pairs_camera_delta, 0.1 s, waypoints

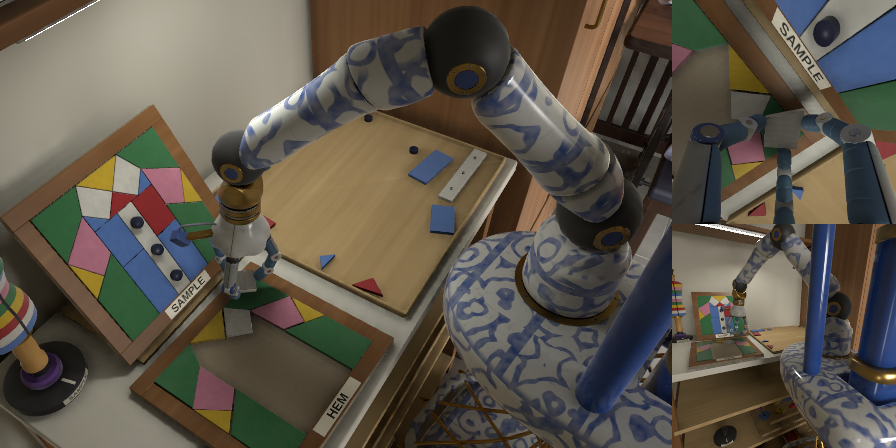R -156 87 990, -10 70 71, 19 -68 71, 45, tips 0 -31 146, 26 16 145, -25 15 146. Base. Camera 845, -1 -68 -73

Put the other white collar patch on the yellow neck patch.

position x=-10 y=+24 z=-21 rotation rx=+0.4 ry=+0.9 rz=-2.3 grip=-14 thumb thumb_x=+0 thumb_y=+6 thumb_z=-2 index index_x=-6 index_y=-4 index_z=-2 middle middle_x=+6 middle_y=-4 middle_z=-2 | base forward=+0 left=+1 turn_left=+0.1
